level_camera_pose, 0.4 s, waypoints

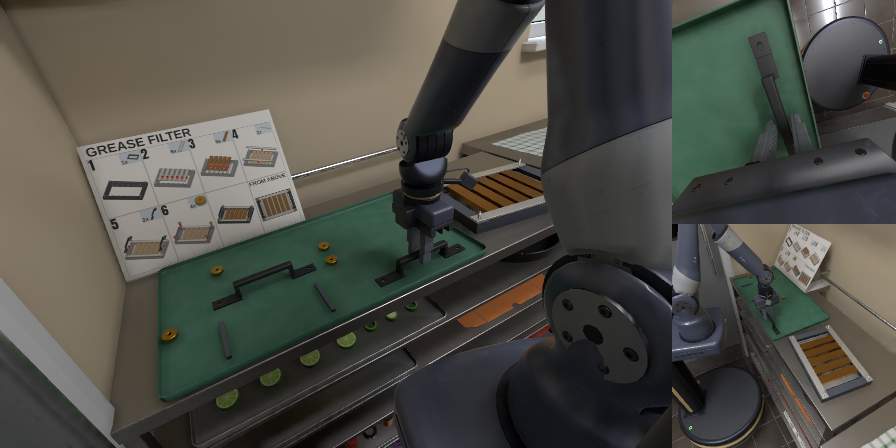R 122 380 487, 0 100 0, 44 0 -90, 22. Base. Camera 417, -5 52 85, 99 10 0
R531595372500600500544500410022 B500500500

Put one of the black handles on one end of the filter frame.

R531595372500600501544501410000
